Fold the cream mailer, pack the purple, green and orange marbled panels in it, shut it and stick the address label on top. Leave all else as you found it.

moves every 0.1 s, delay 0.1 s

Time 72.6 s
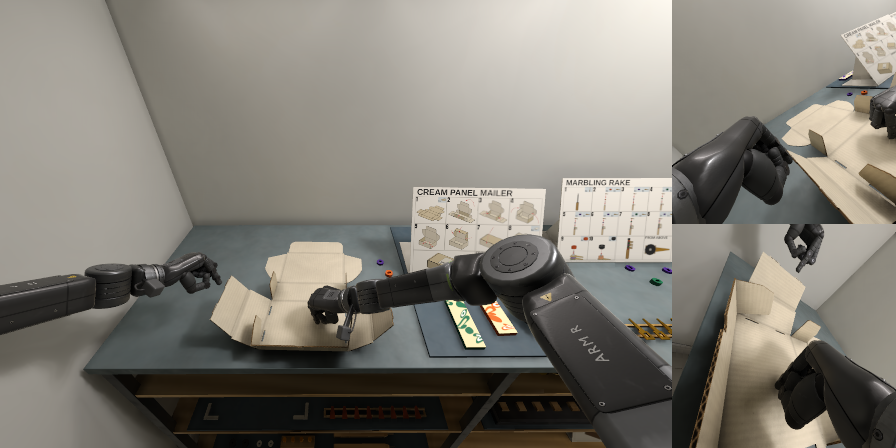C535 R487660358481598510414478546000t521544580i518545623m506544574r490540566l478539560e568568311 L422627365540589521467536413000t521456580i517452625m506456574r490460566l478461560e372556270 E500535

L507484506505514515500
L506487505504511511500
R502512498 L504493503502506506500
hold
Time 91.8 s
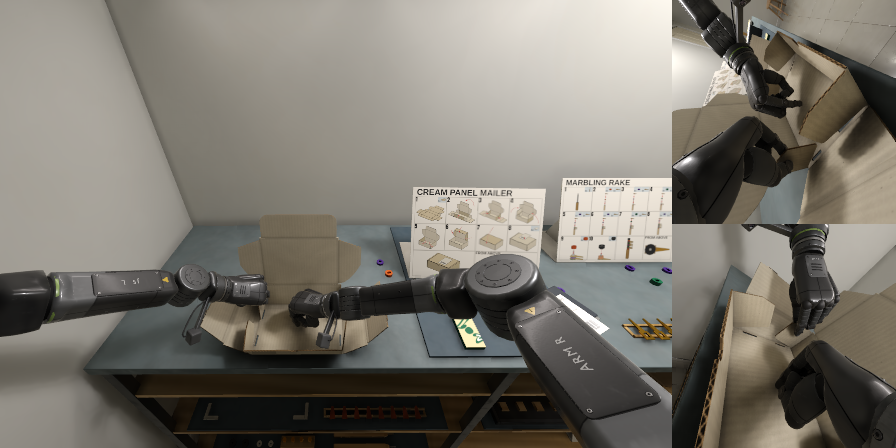C535 R474660356474596513414471543000t521544580i518546623m506544574r490540566l478539560e563576310 L447648365499583556400500498000t515459623i519447625m506455563r490457556l478459551e387561290 E500535

Ri500499500 L499510491
Ri500499499
Ri500498499 L500504498
Ri500499499
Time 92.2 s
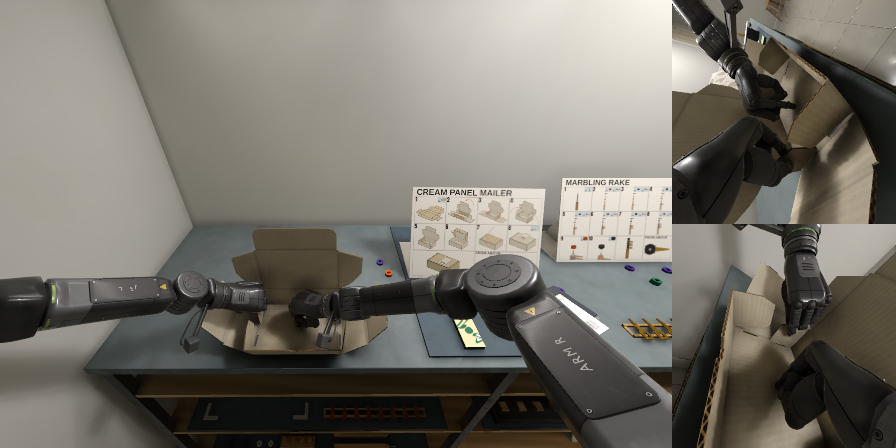C535 R474660356474596513414471543000t521543580i518544623m506544574r490540566l478539560e563577310 L447650362499583555400500499000t516459624i519447625m506455563r490457556l478459551e386562289 E500535

R502516496
hold
R503516496i500501500
L500504499t505478491i502523488
Ri500502500 L500505499t507467482i506534478m500500501r500500501
L500507499t508464479i507536475
Ri499502501 L500508499t508464479r500499500
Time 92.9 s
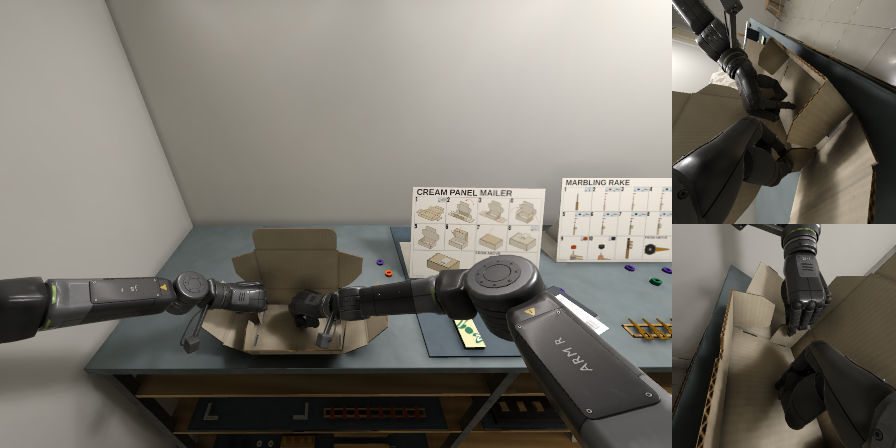C535 R474660356474596513414471543000t521543581i518544623m506544574r490540566l478539560e563577311 L447650362499583555400500499000t515459623i517448625m506455563r490457556l478459551e386562289 E500535

Ri499503501 L500508499i508535477m500500499
Ri499503501
Ri499504501
Ri499503501
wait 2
Ri499504501 L500509500
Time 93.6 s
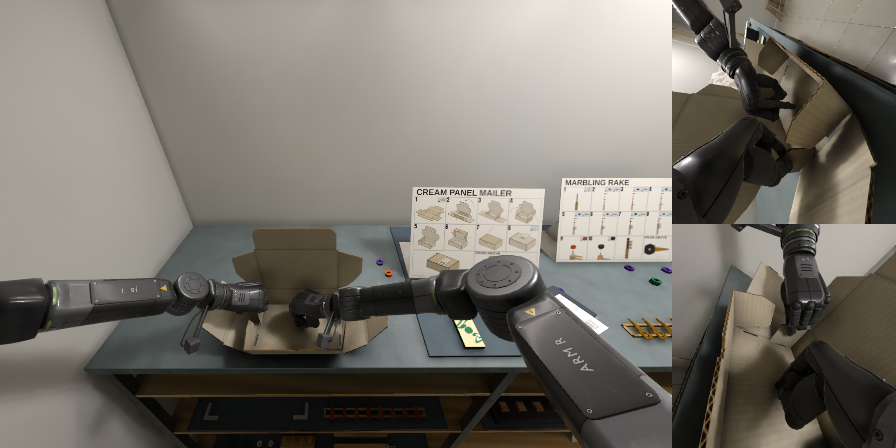C535 R474660356474596513414471543000t521544580i518546624m506544574r490540566l478539560e563577311 L447650363499583556400500499000t514459623i517448625m506455563r490457556l478459551e386563289 E500535

Ri499505502 L500510500
L500511499
Ri499504501 Lt506463478
Ri499505502
Ri499506502
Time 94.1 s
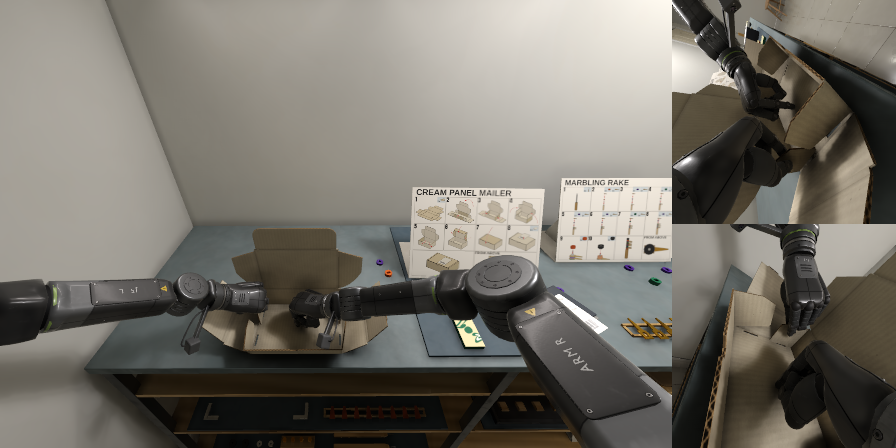C535 R474660356474596513414471543000t521544580i517546624m506544574r490540566l478539560e563577311 L446651363499583556400500499000t514459623i517448625m506455563r490457556l478459551e385563289 E500535

L500510500
R500501502500500500500
R500499500499500499500 L500511500
R500495498 L500512500
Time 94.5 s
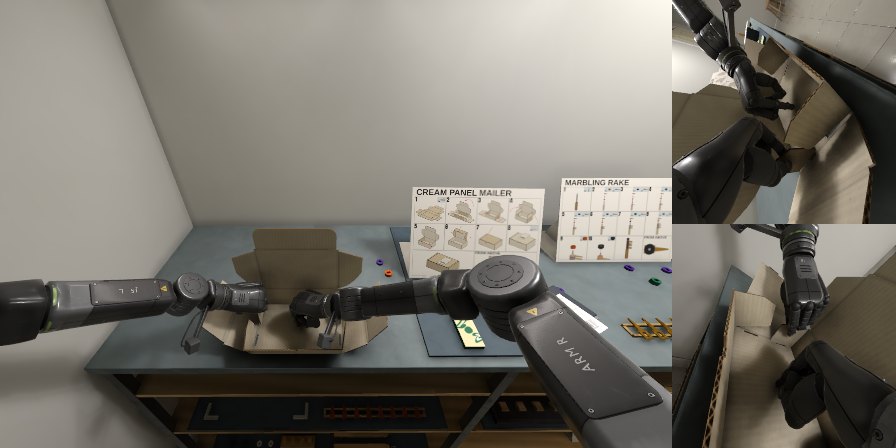C535 R474659356474596513414471543000t521544580i517550625m506544574r490540566l478539560e564577311 L447651363499583556400500499000t513459623i517448625m506455563r490457556l478459551e386563289 E500535

R501483494500500500500i500498499
R502469494i501496499 L500511499
R504460493500502501500
R506460491500505500500 L500510500
